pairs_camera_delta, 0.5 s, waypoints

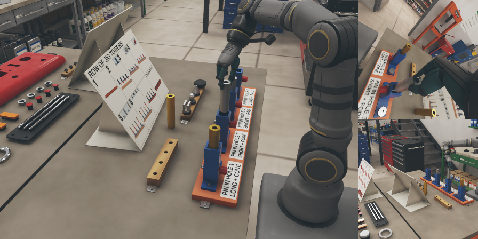R 133 -100 903, -1 85 53, -72 37 -59, 13, tips 13 21 104, 13 55 106, 6 37 53. Base. Camera 1521, 0 -84 -54

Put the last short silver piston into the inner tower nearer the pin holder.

position x=-1 y=+4 z=+3 grip=-13 thumb thumb_x=+2 thumb_y=+21 thumb_z=-7 index index_x=+4 index_y=-22 index_z=-8 middle middle_x=+0 middle_y=+0 middle_z=+0 | base forward=+0 left=+0 turn_left=+0.0
